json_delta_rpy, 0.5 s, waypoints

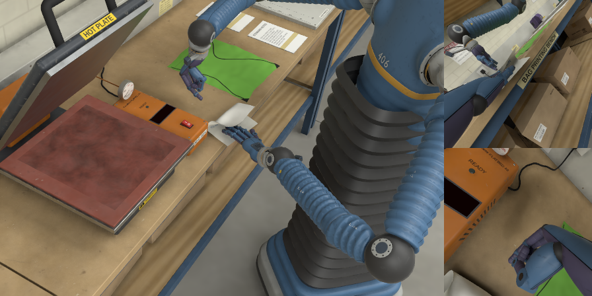R 571 -277 912, -32 44 -84, 49 -68 -54, 0, tips 22 47 91, 15 42 142, 6 34 80, -9 32 71. L 463 -47 802, 10 -35 -93, -25 90 -36, 31, tips 62 -120 84, 27 -160 111, 4 -173 117, -18 -162 112. Camera 1073 1243 2157, -27 -68 -68, -95 28 11

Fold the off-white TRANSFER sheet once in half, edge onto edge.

{"right": {"position": {"x": -8.9, "y": 4.9, "z": -12.0}, "rotation": {"roll": 0.0, "pitch": -0.1, "yaw": 0.6}, "thumb": {"thumb_x": 0.0, "thumb_y": -0.1, "thumb_z": -0.1}, "index": {"index_x": -0.4, "index_y": 0.5, "index_z": 0.1}, "middle": {"middle_x": -0.2, "middle_y": -0.3, "middle_z": 0.5}, "ring": {"ring_x": -0.2, "ring_y": -0.5, "ring_z": 0.5}}, "left": {"position": {"x": 13.1, "y": -26.5, "z": 0.0}, "rotation": {"roll": 0.0, "pitch": 0.1, "yaw": 0.4}, "grip": 0.26, "index": {"index_x": 0.0, "index_y": -0.8, "index_z": -0.6}, "middle": {"middle_x": -0.1, "middle_y": 2.3, "middle_z": 2.6}, "ring": {"ring_x": -0.8, "ring_y": -0.3, "ring_z": -0.1}}}
